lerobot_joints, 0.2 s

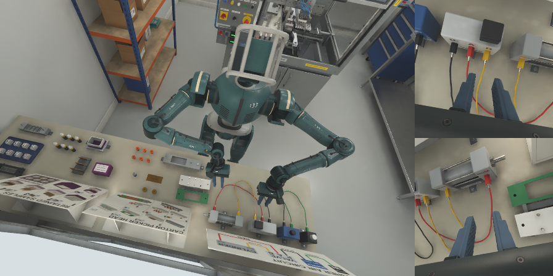R joints 91 28 -100 118 58 -69 -79, 442 -11 164, 43 24 -87, 1 -97 -26, 27. L joints 99 55 -111 118 66 -66 -110, 479 226 150, 40 0 -92, 1 -100 1, 27. Torso joints 495. Base. Camera 755 -105 1099, -52 -1 -85, -20 98 10
{"right_j1.pos": 90.9, "right_j2.pos": 27.9, "right_j3.pos": -99.9, "right_j4.pos": 117.9, "right_j5.pos": 58.4, "right_j6.pos": -68.8, "right_j7.pos": -79.5, "right_grip.pos": 24, "left_j1.pos": 99.0, "left_j2.pos": 55.4, "left_j3.pos": -110.5, "left_j4.pos": 117.8, "left_j5.pos": 65.8, "left_j6.pos": -65.8, "left_j7.pos": -110.4, "left_grip.pos": 24, "t1.pos": 495.4, "forward.pos": 0.0, "left.pos": 0.0, "turn_left.pos": 0.0}

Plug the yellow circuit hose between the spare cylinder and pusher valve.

{"right_j1.pos": 91.0, "right_j2.pos": 27.9, "right_j3.pos": -99.8, "right_j4.pos": 117.9, "right_j5.pos": 58.5, "right_j6.pos": -68.8, "right_j7.pos": -79.5, "right_grip.pos": 24, "left_j1.pos": 101.5, "left_j2.pos": 58.8, "left_j3.pos": -110.6, "left_j4.pos": 123.8, "left_j5.pos": 66.5, "left_j6.pos": -68.5, "left_j7.pos": -108.9, "left_grip.pos": 24, "t1.pos": 494.3, "forward.pos": 0.0, "left.pos": 0.0, "turn_left.pos": 0.0}
